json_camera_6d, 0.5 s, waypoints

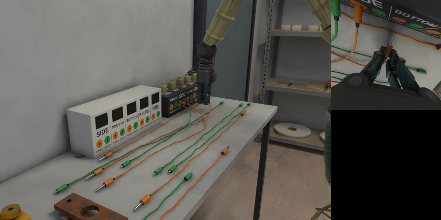R 181 -47 1331, -1 94 33, 53 -27 80, 12. Camera 433, -1 -95 -32
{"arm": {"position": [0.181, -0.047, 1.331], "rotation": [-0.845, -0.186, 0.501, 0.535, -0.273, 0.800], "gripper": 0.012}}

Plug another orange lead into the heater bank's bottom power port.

{"arm": {"position": [0.173, -0.049, 1.337], "rotation": [-0.844, -0.190, 0.501, 0.536, -0.273, 0.799], "gripper": 0.000}}
